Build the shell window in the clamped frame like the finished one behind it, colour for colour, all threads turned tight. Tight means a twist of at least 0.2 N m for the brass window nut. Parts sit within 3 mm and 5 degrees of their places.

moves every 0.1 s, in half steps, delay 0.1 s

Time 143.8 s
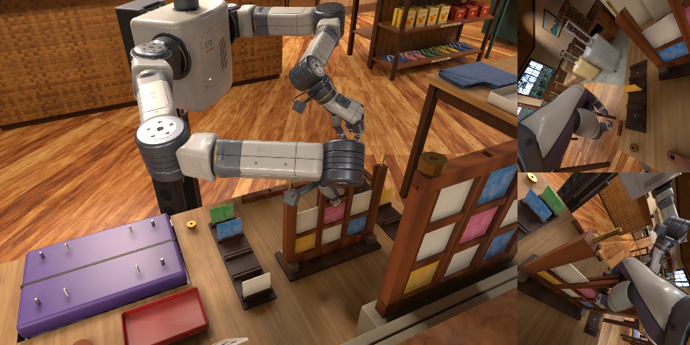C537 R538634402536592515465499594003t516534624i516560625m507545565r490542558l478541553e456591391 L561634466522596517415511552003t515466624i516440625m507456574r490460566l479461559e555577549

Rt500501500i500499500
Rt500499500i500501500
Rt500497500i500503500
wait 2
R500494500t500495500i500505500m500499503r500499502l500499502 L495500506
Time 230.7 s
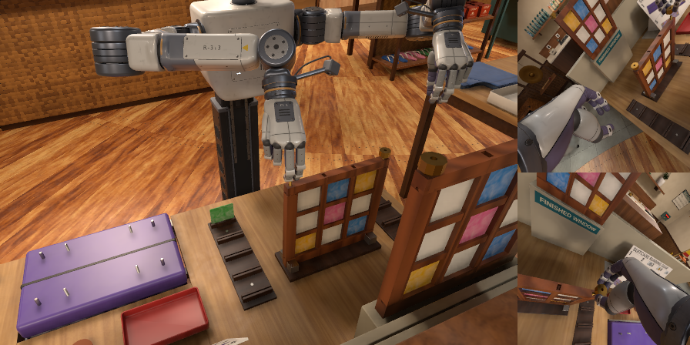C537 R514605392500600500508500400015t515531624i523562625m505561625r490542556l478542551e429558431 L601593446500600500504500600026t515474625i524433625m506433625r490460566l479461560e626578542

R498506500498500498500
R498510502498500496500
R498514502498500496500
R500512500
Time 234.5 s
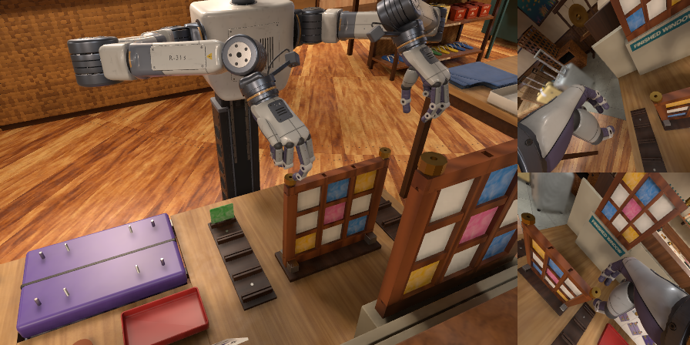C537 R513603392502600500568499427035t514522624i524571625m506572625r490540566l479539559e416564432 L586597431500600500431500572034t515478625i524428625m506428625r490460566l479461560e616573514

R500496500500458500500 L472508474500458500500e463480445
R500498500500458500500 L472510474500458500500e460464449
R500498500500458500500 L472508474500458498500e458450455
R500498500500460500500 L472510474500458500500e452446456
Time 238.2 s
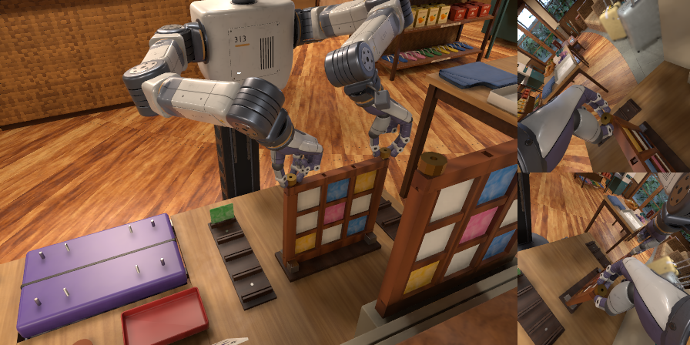C537 R514610392500600500572500569020t515529624i524564626m506562626r490540566l479539559e443576428 L567610414500600500402500479019t515472624i523438626m506439626r490460566l479461560e578555483

Rt501509498i499493498m500496498r500500497l501500497 Li499506498m500505497
Rt501507498i499495498m499496498 Lt501487497i499508498m500507497r500500497
Rt501507498i499495498r500500497 Lr500500497l501500497
R498500498i499495499m500496498r500500497l501500498
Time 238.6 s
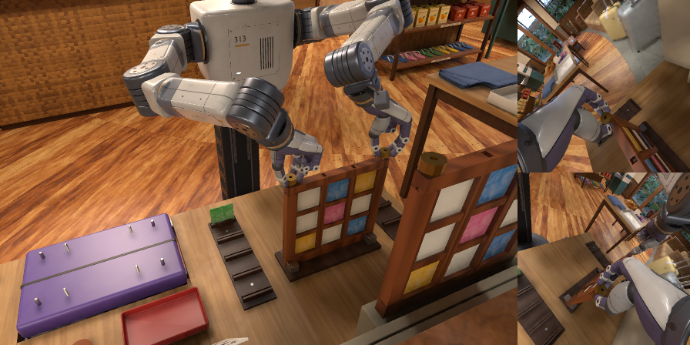C537 R514610392499600500572500569017t515530624i524563625m506562625r490540563l479539557e443577428 L567610414500600500402500479017t515471624i523439626m507439625r490460562l479461556e578555483

Rt500508498l500500498 Lt502488497r500500497
R498500498i499494499r500500497l500500498 Lr500500497l500500498
Rr500500497l500500498
Rt501509498i499493498m500495498l500501498
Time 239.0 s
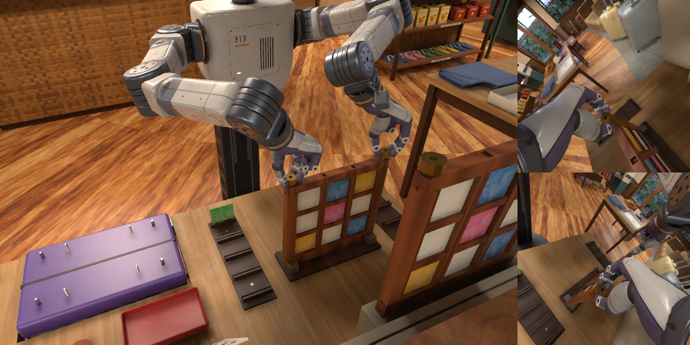C537 R514610392500600500572500569017t515530624i524563626m506562625r491540560l479539554e443577428 L567610414500600500402500479017t515471624i524439626m507440625r491460559l479461554e578555483

Rt501510498m500494498r500501498l500501498 Lm499506498r499499498l500499498
R498500498500524500500t501511497i499492498l500501498 L500500498500524500500
R498502498500568500500r499501498e414504501 L500500498500568500500
R498502498498602500500r499501499l500501499 L500500498500606500500e575474556
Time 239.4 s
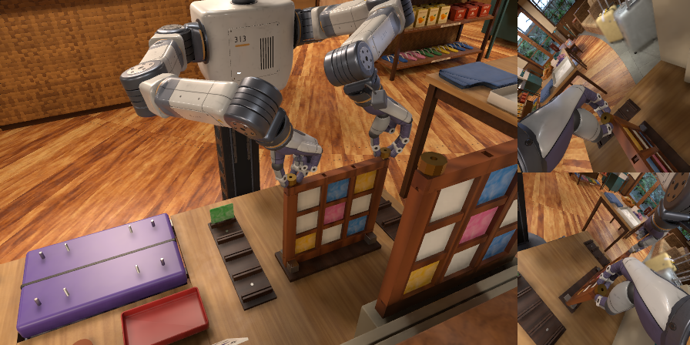C537 R514610392499600500583501556017t515531624i524563626m507562625r490541558l479540552e437577428 L567610414500600500400500497017t515471624i523439626m506440625r490459557l479460552e582554486

R498500500500614500500 L498500500500618500500t502487496r500498499l500499499
R498500500500614498500 L498500498500616500500t501489497i499506498m500505498
R500502500500610498500i498492497r500502499 L498500498500612500500i499507498e580508568
R500500500500604498500 L498500500500608500500t500490498m500504498l500499500
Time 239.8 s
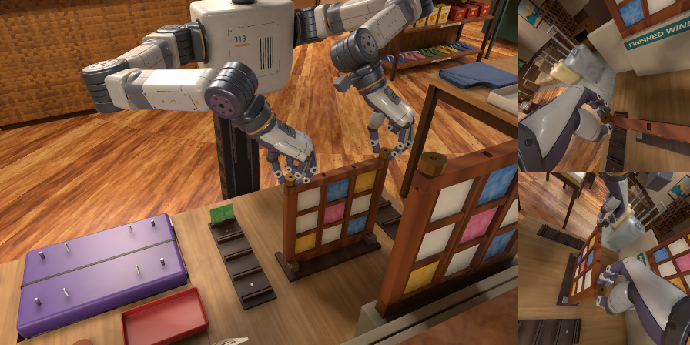C537 R513610392499600500599501484016t515531624i524563626m507562625r490541557l478541551e418574430 L567610414500600501427500568017t515471624i523438626m506440625r490457556l478459551e598552498

R500500500500600498500 L498500500500604500500
R500500500500600500500 L498500500500602502500t500489497m500505497e559534553
R500500500500598500500e520474498 L498500500500602502500t501488496i499509497m500506497
R500500500500596500500 L498500500500600502500t501486496m500507497
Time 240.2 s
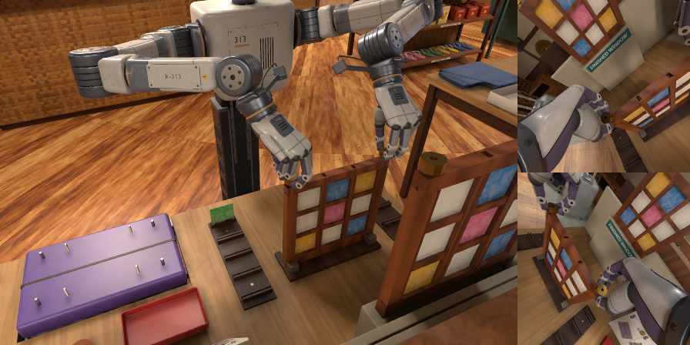C537 R513610392499600501568501427017t514530624i524562625m507561625r490543556l478541551e417567432 L567610414501600501487499599017t515470624i524438626m506439625r490457556l478458551e609558508

R498500500500596500500 L498500500500598502500t501487496
R498500498500594500500 L498500500500594502500
R500500498500594500500 L498500500500594502500e502570482
R500500498498596500500t502506498i499496499m500498499 L498498502500600500500e487590461
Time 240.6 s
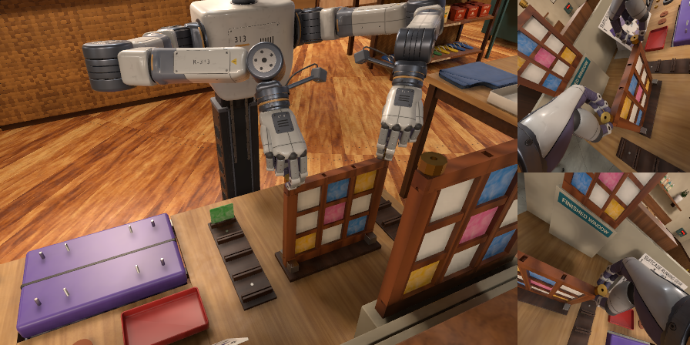C537 R513610392500600501512501401017t514530624i524562625m507561625r490543556l478541551e427564430 L567610414500600500548499587017t515470624i524438626m506439625r490457556l478458551e612568509

R500500500500604500500t500501500i500500501m500501500 L498500502500610500500
R500500500500594500500t500499500i500503500m500503500e588488501 L500500502500616500500t501492498i499506498m500505498
R500500500500560500500t500497500i500505500m500505500 L500500502500622500500t500499500i500501500m500501500
R500500500500508502500i500505500 L498500502500608500500t500502500i500498500m500498500
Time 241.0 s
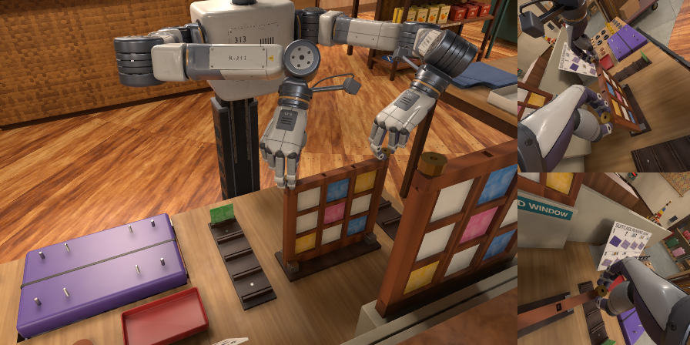C537 R514610392501600500456500410022t513527624i524564625m507564625r490543556l478541551e442562430 L567610414500600500595500530018t515470624i524437626m507439626r490457556l478458551e603578496

R498502500502450500500 L498500502500566500500t500504500i500497500m500496500
R498502502502408500500t501499500 L500500502500508498500t500506500i500493500m500492500r500501501l500501501
R498500502500388500500t501500500i500501500m500502500r500499502l500499502e400516502 L502500502500444498500t500505500i500494500m500493500r500502504l500500503
R500498504500386500500 L502500502500402498500t500501500m500496500r500501504l500501504
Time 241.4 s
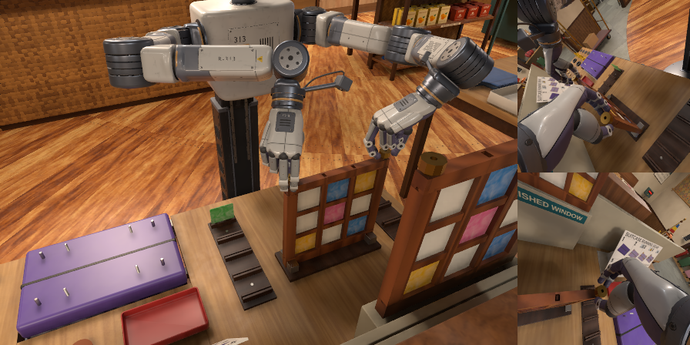C537 R513610392500600501501501400027t514525624i524567626m507566625r490543556l478541552e430564430 L566610414501600500599499516030t514476624i524432626m506432626r490458557l478459552e599579493

R502498502500388498500i500501500m500502501r500497503l501498503e414522509 L502500502500384500500i500499499r500501507l501502506
R502498502500392498500i500501500r500499505l501498503 L500500502498384500500
R500498500500398498500l501499505 L498500500498388502500r500501505l500501502
R498500498500402498500r500500503 L498500498498394502500r500500502l500500502
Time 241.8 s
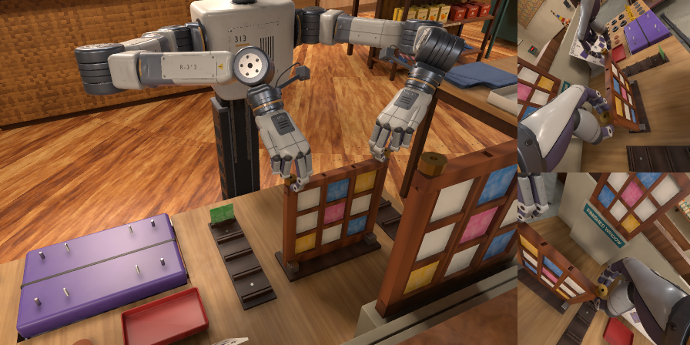C537 R513610392499600500567501426028t514525624i524568626m507568626r490540562l479539556e417568431 L567610414501600501560499580030t515475624i524431625m506431626r490460564l478461558e612577507

R500500498502404498500r500500502 L500500498498396502500r500500502
R500500498502404498500r500500502l500500502 L500500500500396500500e496482496
R502500498500402498500t501503501i500495500m500494500r500500503 L500500500500392500500e482502473
R500500498500396498500 L500500498500386500500
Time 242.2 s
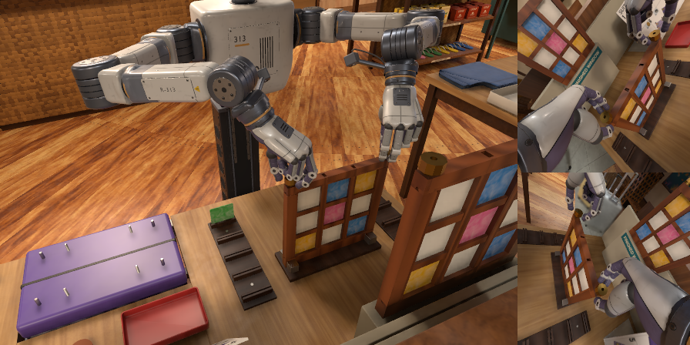C537 R513610392499600501598501480027t514526624i524568626m507567626r490540564l479539559e418575430 L567610415500600501495499600030t515475624i524431625m506431626r490460566l478460559e612573507

R502500498500404498500t501504501i500494500m500494500 L500500498500378500500
R500500500500440498500t500505500m500499500 L500500498500374500500
Rt500505500i500500499 L500500498500374500500e423480424
Rt500506498i499498499m500497498 L498500500502374498500e412462427
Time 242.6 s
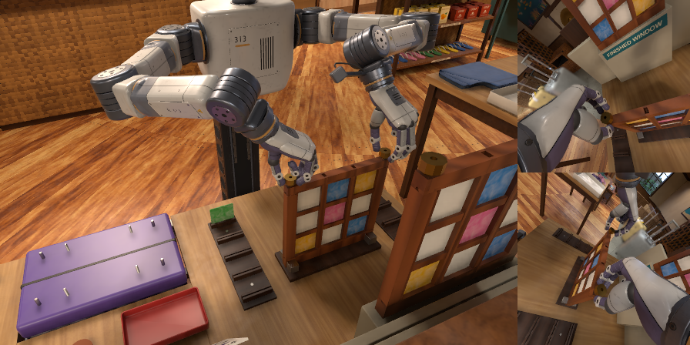C537 R513610392500600500597500524020t515529625i524564626m507564626r490540566l479539559e426579428 L567610414499600499424500565030t515475624i524431625m506431626r490460566l478460559e601571495

Rt500510497i499495498m499493497r500500498l500501498e500492500 L496500502504374500500t500495500i500504500m500506499e400438432
Rt501514495i499491498m499490496r500500497l501500497 L498500502504374500500e391426441
Rl501501497 L500498502502392500500m500506500e400440452
Rr500500497l501501497 L500496502500434498500t500496500i500504500m500505500
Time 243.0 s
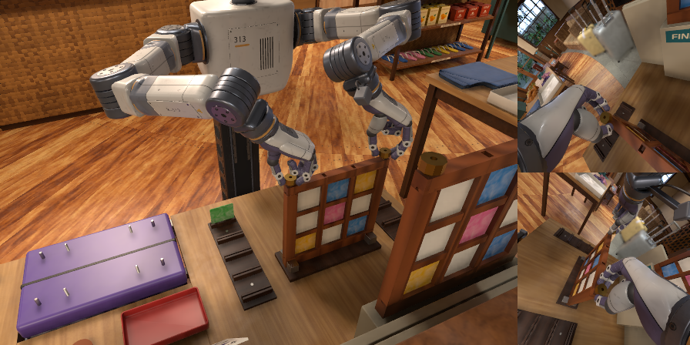C537 R513610392500600500597500524017t515530624i524562625m506562625r490540563l479539557e426578428 L567610414499600500401499490021t514471624i524434625m506436625r490460566l478460559e582559484

Rm500492497r500500497 L500496500500474498500t501501500i500504500m500504500
Rl500500498 Lm500501500
Rr500500497l500500498 Li500504501
R500500500500502500500 L498500500500504500500i500504500m500499500
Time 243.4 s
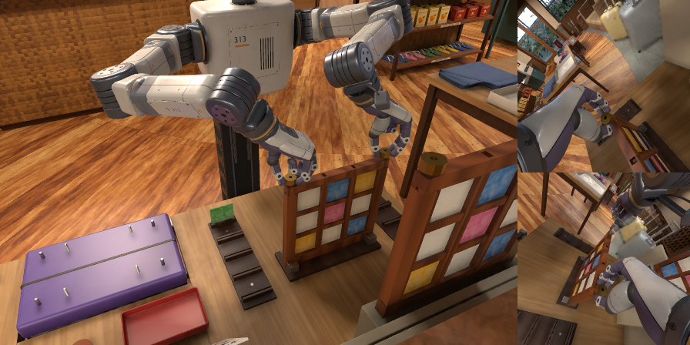C537 R513610392500600500597500524017t515530624i524562625m506562625r490540560l479540554e426578429 L567610414500600500402500478021t515473625i524438625m507438626r490460566l478460559e579558482

R500500498500534500500r500501497l500501498 L498500498500538500500t500498500i499501500m500501500e520468522
R500500498500574502500 L500500500500582502500t501493499i499502499m500504499r500500499
R498498500498600500500 L500500502500610502500t501488498i498505498m499507498r500500497l501500498e575462562
R498500500498604500500i498494498r500501498l500501498 L498500502500614500500t501487497i499507498m499508497
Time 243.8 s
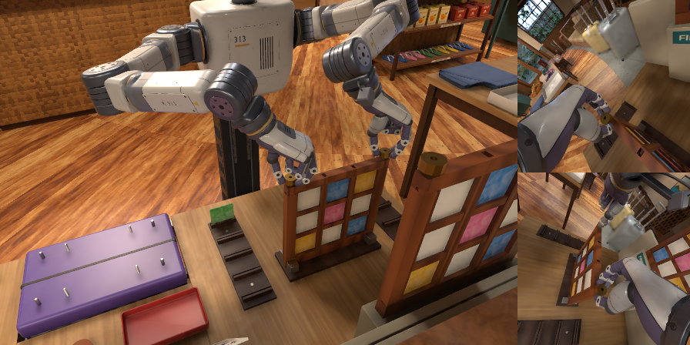C537 R513610392499600500599501485017t515530624i524562625m506562625r490541557l478541552e418575430 L567610414500600500402500522018t516471624i524438626m506439626r490460565l478460559e587553489

R500500500500602498500 L498500500500610500500t500490497m500506497r500500497l501499497
R500500500500600500500 L498500500500608500500t499489497r500500497
R500500500500600500500t502514496r499502499e520460500 L500500500500608502500t499488496i499508497m500507497r500500497l500500498
R500500500500604500500 L498500500500614502500r500500497l500500498
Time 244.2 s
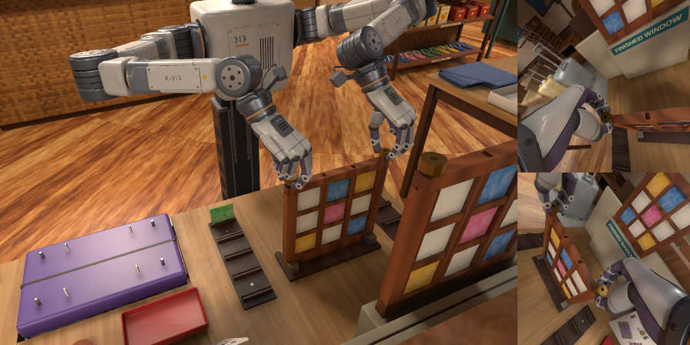C537 R513610392499600500568501427017t515530624i524562625m506562625r490542556l478542551e417568431 L567610414500600501442499582017t516469624i524438626m506438625r490460562l479460556e602554501

R500500498500606500500 L498498500498614502500i498508497r500500497l500500498
R500500498500602500500t501510498i499496499m500495498e570468494 L498498500498610502500l500499498
R500498498500594500500t501511497m500494498 L500498500498602502500r500499497l500499498
R498498498500590500500t501506499i500498500m500497499 L500498500500598500500
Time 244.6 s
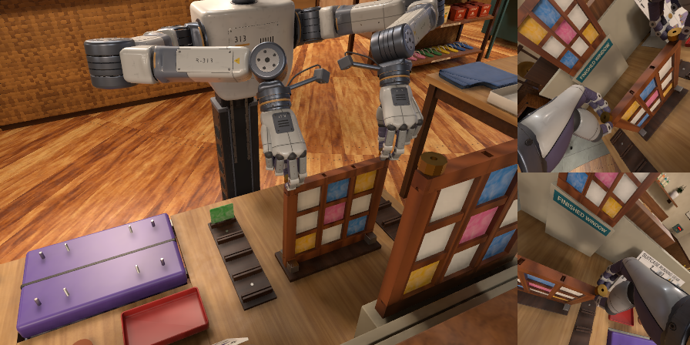C537 R513610392500600500508500400018t515529624i523561625m507562625r490543555l478542550e428562430 L567610414501600500512499599016t515469624i524438625m506438626r490459559l478459553e611563510

R498500498500588500500t500501500i500501500m499500500 L498498500500596500500l500499498
R500500500500584500500t501499500i500503500m500502500e580490501 L498498500500596502500e496570474
R500500500500558500500t501497500i500505500m500505500 L500498500500604502500t499489497r499499499e476590450
Rt501497499i500505500m500505500 L500498500500612502500t500490497i499506498m500507497
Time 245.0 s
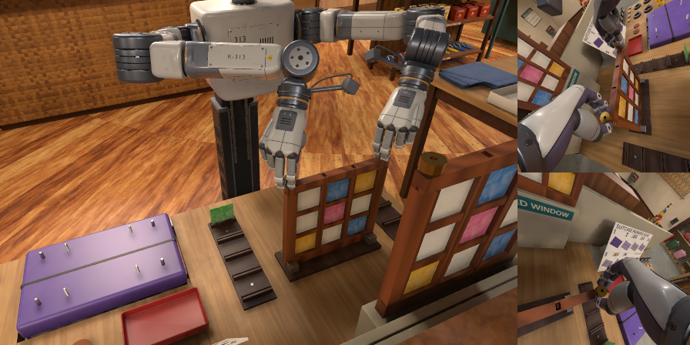C537 R514610392501600499457500410022t515527625i524564625m506564625r490543555l478542550e442560430 L567610414501600500569499572016t515470624i524438625m506439626r490459557l478458551e611576506

R498500500502472500500m500504500 L500498500500620500500t500496499i500503499m500503499r500499500
R498500500502426500500t500499500i500502500m500503500r500499502l500499501 L498498502500620500500t500501500i500499500m500499500r501501501
R496500500500394500500i500502500r500498506l501498505e404510500 L498498502500588500500t500503500i500497500m500497500
R498500502500386500500r500498504l500498504 L498500502500540500500t500505500i499495500m500495500
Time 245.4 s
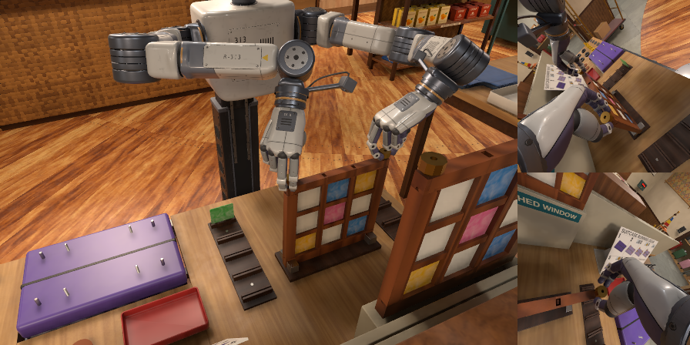C537 R513610391500600501492501400029t515524624i524568625m506568625r490542558l478541552e432562430 L567610414499600500600501507020t516472624i524437625m506437626r491459557l478458551e597579490

R500498504500384500500r500498507l501498506 L502500502500474498500t499505500i500494500m500493500r500501502l500500502
R502500504500384500500e422530508 L504502502500420498500t499504500i500496500m500495500r499499504l501502505
R502500502500390498500r500499505l501500504 L504500502500390500500t500501500r499500505l500501503
R502498502500396498500r500500502l501500502 L502500502500386500500t500499500m501500500l501502505e569490579
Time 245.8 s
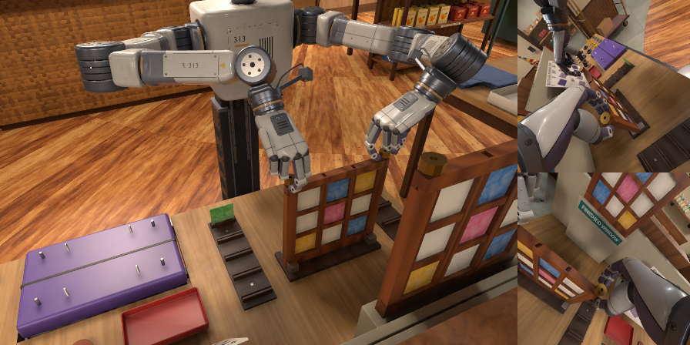C537 R513610392499600500563501422029t515525625i524569625m506569625r490540564l479539558e418566431 L567610414501600500590499543031t515477624i524431625m506431626r490459561l479459555e605581499

R500498500502400498500r500500502 L498500500498390500500l500501504
R498500498502402498500r500500501l500500501 L498498498498394500500r500500502l501502503
R498502496500404498500t500506500i500496500m500495500 L498502500498396502500r500500502l500500502
R502500498500404498500 L500500500500396502500r500500502l500500501
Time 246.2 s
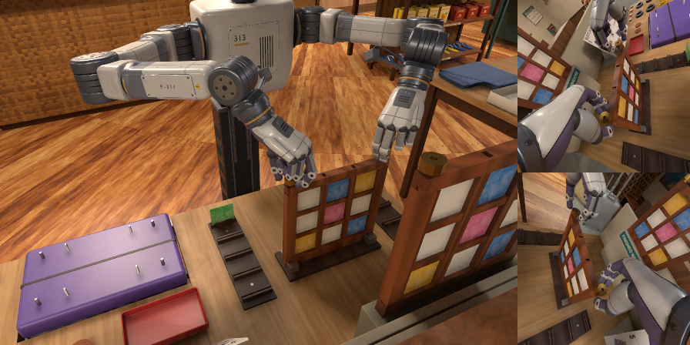C537 R513610392499600501597501477028t515525625i524568625m506568625r490540566l479539559e417573430 L567610414501600500540499592029t515475624i524431625m507431626r490459564l479461559e613576508

R502500500500406498500t500506500i500496500m500495500 L500500500500394500500r500500502l500500501
R502500502500430498500t500505500i500496500m500495500 L500500498500390500500
R500500500500464500500t500500499i500496500m500495500 L500500498500382500500
Ri500496500m500499499 L498500498500376500500
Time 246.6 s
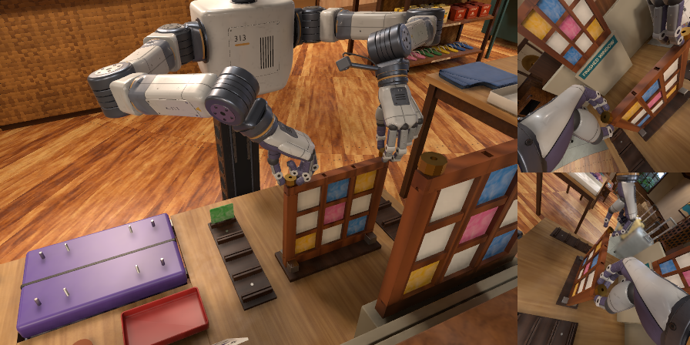C537 R513610392500600500597500523019t515529625i524564625m506562626r490540566l478539560e425578429 L567610414500600501468499595029t515475624i524431625m507431626r490459566l479461560e609570504

R500500500500498500500t500506499i500499500m500498499 L498498498500374500500e428474426
Rt501513497i499497499m500496498r500500498l500500498 L500500500500374500500
Rt502518496i499495498m500494498r500500497l501500497 L498500500502376498500t500498500i500502500m500503499e408464429
Ri499493497m500493497 L498502500504374500500t500496500i500505500m500506499e394442435
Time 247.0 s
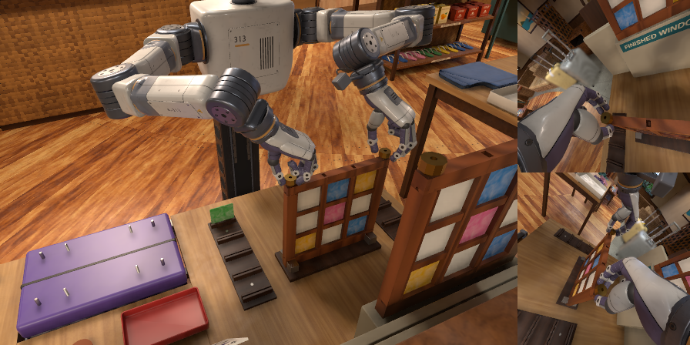C537 R513610392500600501597500524017t515531624i524564626m506562625r490540565l478539558e426578428 L567610414499600500409499540029t515475624i524431625m507432626r490459566l479461560e595566491

R500500500r500500497l501501497 L500498500502374500500t500496500m500506500e385430443
Rr500500497 L500496502502408500500t500496500i500505500m500505500e412454461
Rl501500498 L500496502500452498500t500496500i500505500m499500500
Rm499492497r500500497l500500498 Lt500496500i500505500m500500499
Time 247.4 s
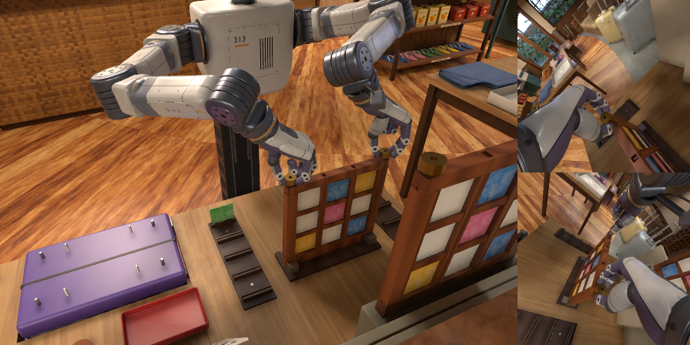C537 R513610392500600501597500524016t515532625i524564625m507562625r490540561l479540555e426578428 L567610414500600500402500479020t515471624i524436626m506436626r490459566l479461560e579556483

Lt500499499i499501499m500502499
Rr500501497l500500498 Lt501493498i499503499m500505499r500500499l500500499
Lr500500497l501500497
Rm500493497r500501498l500501498 Lm500503499
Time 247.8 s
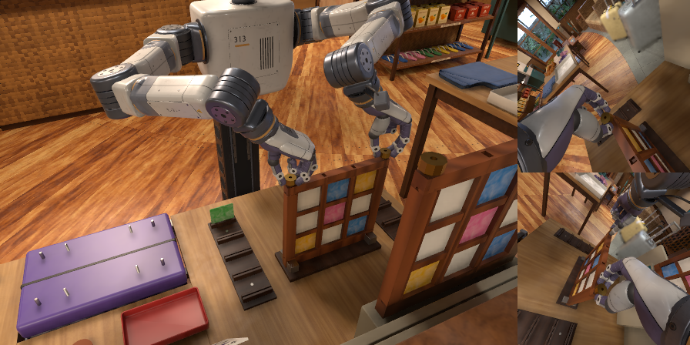C537 R513610392500600500597500524016t515532625i524564625m506562625r490541558l479540553e426578428 L567610414500600500402500479018t515471624i524437626m506438625r490459565l479461559e579556483

R502500502 Lt501492498i499504499m500503499r500500497
Lt501491498m500504499r500500497l501500497
Rr500501499l500501499 Lt501490497i499505498
Lm500504498r500500497
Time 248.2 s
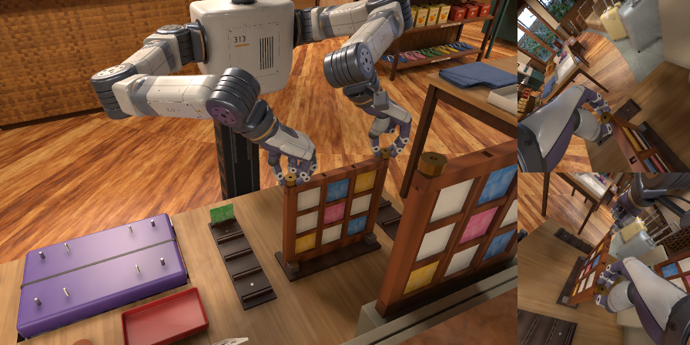C537 R513610392500600500597500524016t515531625i524564625m506562625r490541557l478541551e426578428 L567610414500600500402500479018t515470624i524437626m506438625r490460561l479461555e579556483

Lr500499497l500500498
Rr499501499 Lm500505498l500500498
R502500502500512500500 L500500500500514500500t501490497r500499497l500499498
R502500502500552502500 L500500500500556500500
R500500502500588502500 L500498500500596502500i499506498r500499498l500499499e566474549
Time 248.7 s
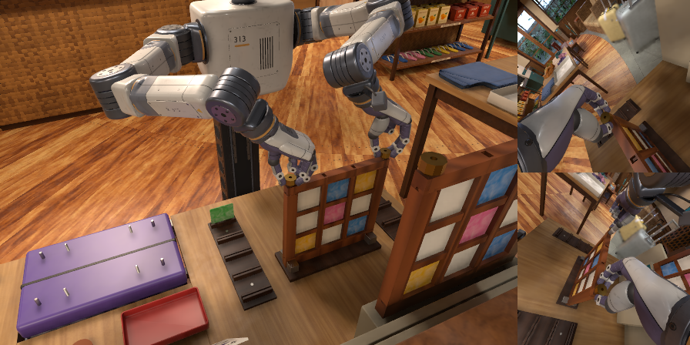C537 R513610392499600501599501513016t515531625i524563625m506561625r490542556l478542551e424577429 L567610414500600500400500492017t515470624i524437625m506438625r490459557l479460552e581556484

R500500502498604500500 L500498500500614502500t501489497m500506498l500499499
R502500500498602498500 L500498500500612500500r499499499
R502500500500602498500e485458509 L500500500498608500500t500488496i499507498r499499499l500499499e580504566
R502500500500604498500 L500500500498610500500t500488497
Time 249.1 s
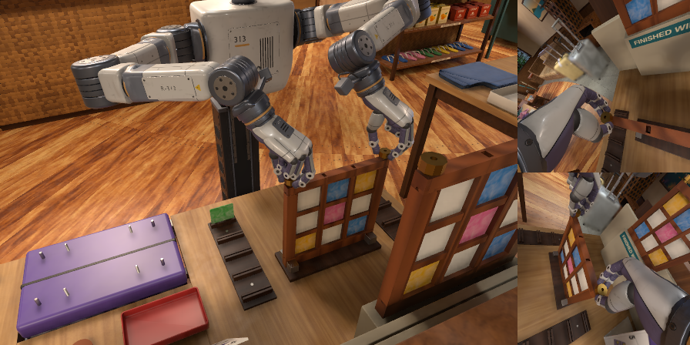C537 R513610392499600501585501447016t514531625i524563625m506562625r490542556l478542551e416571431 L567610414500600501421500562017t516469624i524437625m506438625r490458556l478459551e597553496

R502500500500606500500 L500498500500614502500
R502500500498608500500 L500500500500616502500e565532563
R502500498498604500500 L500500500500612502500
R502498498498598500500e574470494 L498498500498606500500m499507497
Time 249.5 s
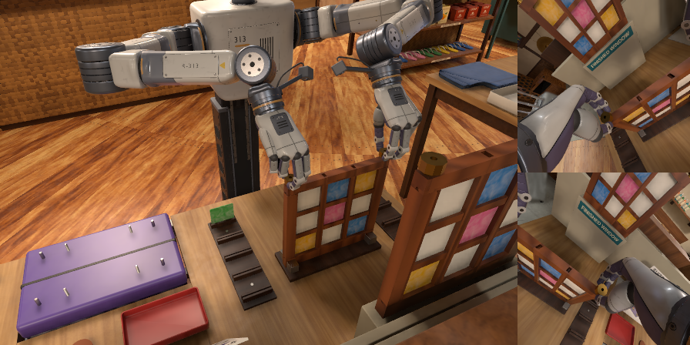C537 R513610392500600501523501403016t514531625i524563625m506562625r490542556l478542551e423565431 L567610414501600501495499600017t516469624i524437625m506438625r490457556l478459551e609559508

R502498498500592500500t503512497i499495499m500495498 L498500500500600500500
R502498498500590502500t501504499i500498500m500498500 L498500500500596502500
R502500498498588502500t500499500i500501500m500501500 L498498498500596502500e500564480
R502500498498574502500t500497500i500504500m500503500 L498498498500600500500e487586463
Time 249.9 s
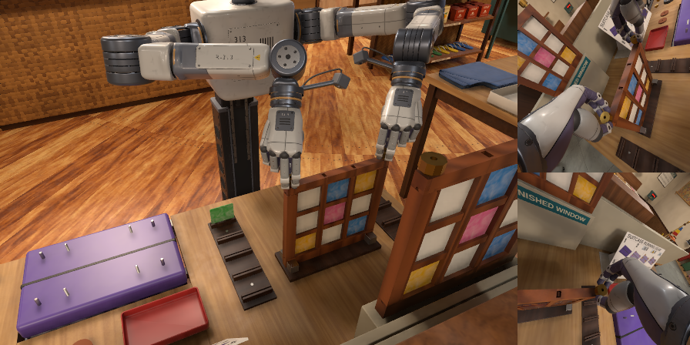C537 R514610392500600500466500406019t512529625i524563625m506563626r490542556l478542551e438562430 L567610414501600500556499583016t515469624i524438625m505439625r490457556l478459551e612569509

R500500498498544500500t501496500i500506500m500505500 L500498500500608500500e465584439
R498500498500502500500t502494499i500506500m500506499r500500503l500499504 L500500500500616500500t500493498i499503499m500504498
R496502500500448500500t502496499i500502500r500499504l500499503e452500500 L498500500500622500500t499499500i500501500m500501500
R496498500500408500500t501498500m500502500r500498507l501498506 L496498502500608500500t499502500i500499500m500498500
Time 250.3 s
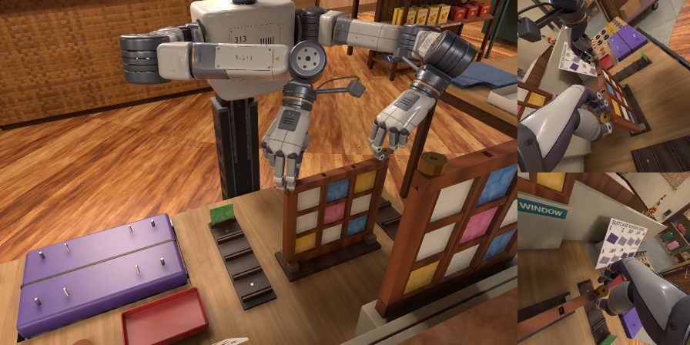C537 R514610392500600500466500406030t514524624i524569625m506569625r490542558l478541553e440561430 L567610414500600500595500531017t516470624i524437625m505438625r490457556l478459551e603580496

R496500500500388500500r500500504l501499503 L498500502500568500500t499504500i500497500m500496500
R498500500500386500500t500501500r500500504l500500503e404520506 L498500502500508498500t499504500i500495500m500495500
R500498502500386500500i500501500r500500502l500500502 L504502500500444498500i500496500
R502498502500386500500r500500502 L504502502502402498500
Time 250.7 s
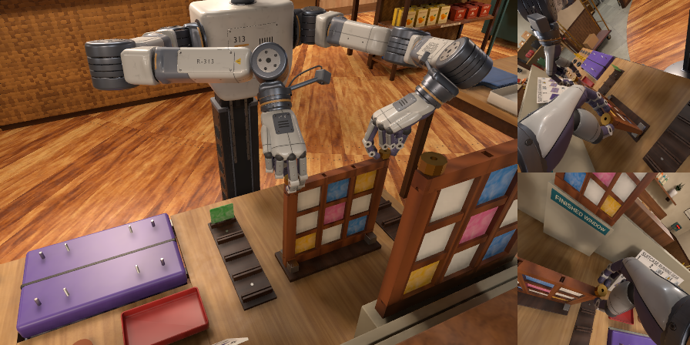C537 R513610392499600501539501408029t515525624i524568625m506569625r490541564l478540557e422565431 L566610414500600500599500516027t515475624i524433625m505434625r490457556l478459551e599580493

R500498502500392498500r500500502 L504500502500386500500i500499500m500498500r500500501l500500501e575498582
R500498498500398498500l501500501 L500498500500388500500i500499500r500500503l500501503
R498498496500402498500r500499501l501500501 L498500500498392500500m501499500r501503505
R498500496500402498500m500499500r500499501 L498502500498394500500m501499500r500502506l501502506
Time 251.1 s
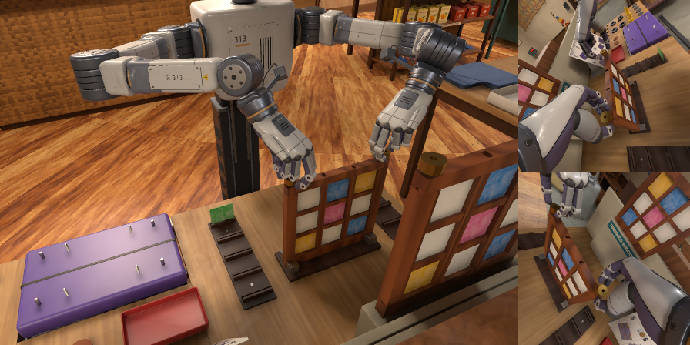C537 R514610392499600500589501454029t515525624i524569625m506569625r490541565l479539559e416572431 L567610414501600501562499578028t515475624i524432625m505432625r490458558l478459553e611578506

R500502498500404498500t500504500i500496500m500495500 L500500500498394500500i500499500r500501503l500500504
R500500500500404500500 L500500500500396502500r500500502l500500503
R502500500500414500500t500504500m500495500 L500500498500394502500r500500502l500500502
R500500500500446498500t500504500i500496500m500495500 L500500498500386500500r500501503
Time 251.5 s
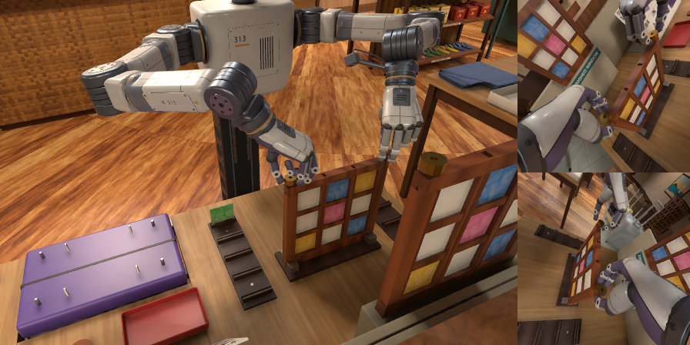C537 R514610392499600500599500515022t515528624i524565625m506564625r490540566l479539559e424578429 L567610415500600501497499600029t515475624i524431625m506431625r490460562l478460557e612572508

Rt500499500m500495500 L500500498500380500500r500500502
R498500500500496500500i500496500m500495500 L498498498500374500500r500500502l501500501e436472431
Ri500496500m500500499 L498498498500372500500
Ri500496500m500500499 L500500500502374498500e411474423
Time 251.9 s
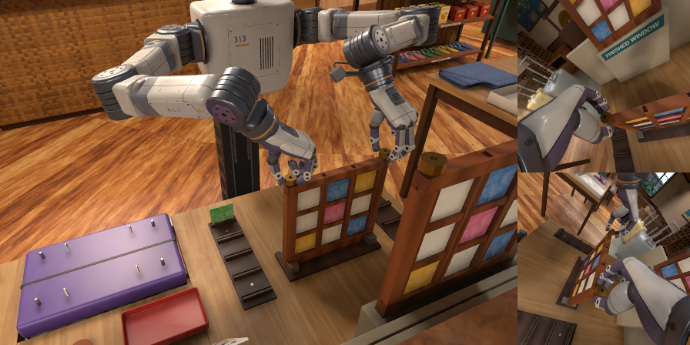C537 R514610392500600500597500524020t515527624i524562625m506562626r490540566l479539559e426579428 L567610414499600499425500566029t515475624i524431625m506431625r490460565l479460559e601567496

Ri500496500 L498504500504374500500t500495500i499505500m500505500r500500501l500501501e400452430
Rt500505499i499499500m500495499 L498502500504374500500e387430439
Rt501510498i499498499m500493498r500500497l500500498 L498496500502388498500t500495500m500505500e394440453
Rt501509498 L498494500500430498500t501500500i500505500m500505500
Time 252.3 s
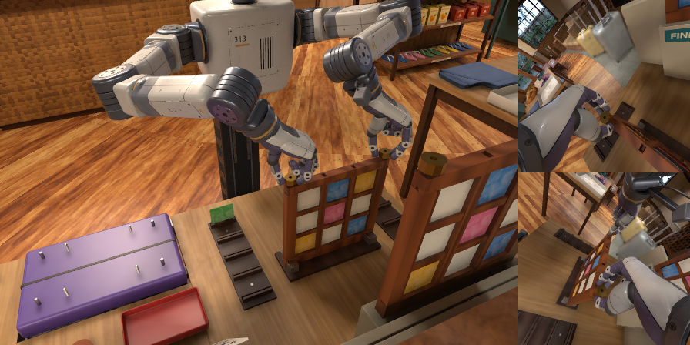C537 R514610392500600500597500524018t515528624i524561626m507562626r490540566l479539559e426579428 L567611414500600500400500491021t515471625i523436625m506436625r490460566l478461560e582557484

Rt501509498i499496498l501500497 Lt500501500i501500500m500505500
Rt501509498i499494498m499492497r500500497 Lt500498499i500501499m500501499
Rt500510497l501501498 Lt500492498i499503499m500503498r500500499l501499498
Rt500511497m499492497r500500497l500500498 Lt501489497i499504499r500500497
